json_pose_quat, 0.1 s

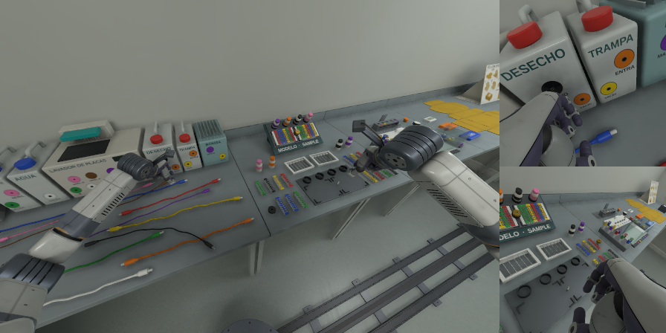R 529 -340 195, 19 22 -96, 74 -67 0, 13, tips 18 27 107, 18 67 107, 6 44 74, -10 40 66, -22 39 60. L 635 336 44, 12 -26 -96, -90 -43 0, 13, tips 17 -27 106, 17 -67 108, 6 -44 74, -10 -40 66, -22 -39 59. Base. Head 0 43. Camera 133 0 580, 73 0 -68, 0 -100 0
{"right": {"position": [0.529, -0.340, 0.195], "rotation": [0.060, -0.904, -0.402, -0.134], "gripper": 0.013, "thumb": [0.018, 0.027, 0.107], "index": [0.018, 0.067, 0.107], "middle": [0.006, 0.044, 0.074], "ring": [-0.010, 0.040, 0.066], "little": [-0.022, 0.039, 0.060]}, "left": {"position": [0.635, 0.336, 0.044], "rotation": [0.078, 0.838, -0.527, 0.121], "gripper": 0.013, "thumb": [0.017, -0.027, 0.106], "index": [0.017, -0.067, 0.108], "middle": [0.006, -0.044, 0.074], "ring": [-0.010, -0.040, 0.066], "little": [-0.022, -0.039, 0.059]}, "base": [0.000, 0.000, 0.000], "head": [0.000, 0.750]}

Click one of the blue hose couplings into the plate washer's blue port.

{"right": {"thumb": [0.018, 0.027, 0.106], "ring": [-0.010, 0.041, 0.066], "little": [-0.021, 0.039, 0.060]}, "left": {"position": [0.637, 0.331, 0.036], "gripper": 0.012, "middle": [0.006, -0.043, 0.074], "little": [-0.021, -0.039, 0.059]}}
